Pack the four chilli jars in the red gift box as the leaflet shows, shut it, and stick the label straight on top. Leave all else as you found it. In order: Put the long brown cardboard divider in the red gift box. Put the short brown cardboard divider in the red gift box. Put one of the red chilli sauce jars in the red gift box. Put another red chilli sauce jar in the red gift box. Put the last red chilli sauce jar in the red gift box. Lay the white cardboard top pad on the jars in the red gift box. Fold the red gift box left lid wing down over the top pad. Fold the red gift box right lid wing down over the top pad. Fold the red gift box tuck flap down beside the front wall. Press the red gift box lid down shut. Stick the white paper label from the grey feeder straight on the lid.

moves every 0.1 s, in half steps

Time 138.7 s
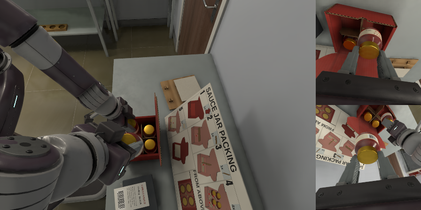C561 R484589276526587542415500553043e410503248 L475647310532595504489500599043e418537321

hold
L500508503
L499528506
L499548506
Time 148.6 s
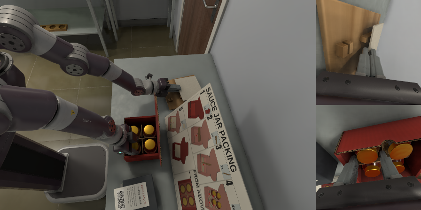C561 R478669294532595503490500599050e430553277 L527675374589537526536407511005e428604350

R499450498502498499500 L512454503501502502500
R501440494508484497500 L512438503501504502500
R506442488512466493500 L504430499502504503500
R519432473517450487500 L486422491508508504500
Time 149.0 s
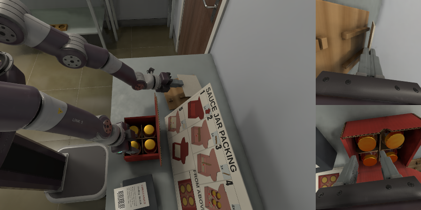C561 R479658294534593511478496597050e428543272 L530664375589538525537407509002e429593351

R529420455521438481500 L462414483511512504500
R535416441523434477500 L438408474511514504500
R542420436521434474478 L420406468511512504500
R547430436518434474500 L413410465510510503500
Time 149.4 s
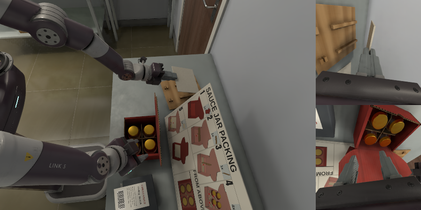C561 R487641282536584541435491576036e428534253 L517646370590539520540408499002e422569350

R550442440516430475500 L411416465508508504500
R551460448511428479500 L408420462505506504500
R548476458507426482500 L407422460504504502500
R547490469502426489500 L404424457506504501500
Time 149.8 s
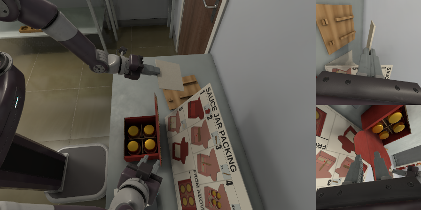C561 R497632272520575563405499532028e438539239 L497629362590541518542410493002e408548346

R541502478495432494500 L403428456506504501500
R532508489489448498500 L401434450
R520506497490466500500 L402442444
R510502500494484502500 L410458438
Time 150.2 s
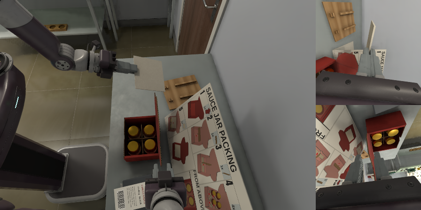C561 R504633268495578562400500492028e448553238 L476615351590541518543410490002e391531340

L423478435
L447508430499498498500
R500498503500500497500 L467538424496498495500
L487566420494500495500
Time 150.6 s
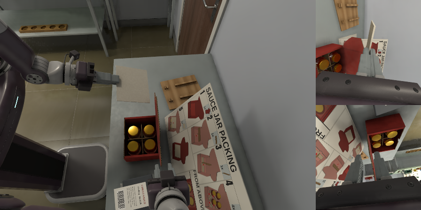C561 R505633268494579561401500490028e448555238 L464616336590540519542410492002e391528331

L503586418491500494500
L510598417489502496500
L512600420488504494500
L512594423488506494500
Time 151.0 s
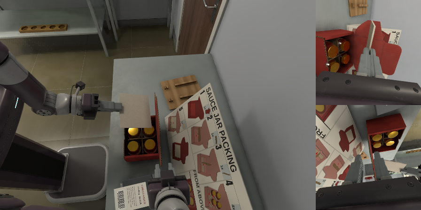C561 R505633268494579561401500490028e448554238 L467636319591537516538407498002e400548317

R496498501 L509586430488506494500
L506566442491506494500
L502544460493506498500
L500522480
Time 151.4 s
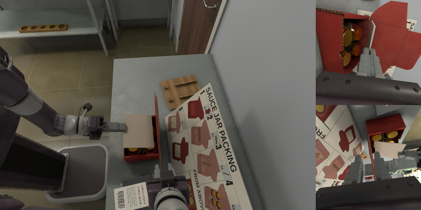C561 R505633268494579561401500490028e448554238 L469651307593534511534406503002e403564308

hold
hold
hold
hold
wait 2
